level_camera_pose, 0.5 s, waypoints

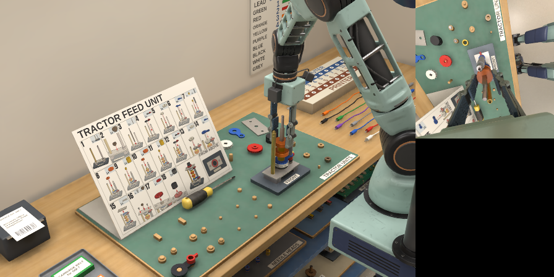R 179 797 1316, -1 100 -1, 71 0 -70, 40. Base. Camera 1748, -2 52 86, 100 4 0
R545699579499600499571500430040 B500500500

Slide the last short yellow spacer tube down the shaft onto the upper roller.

R545699579499600499571500430054
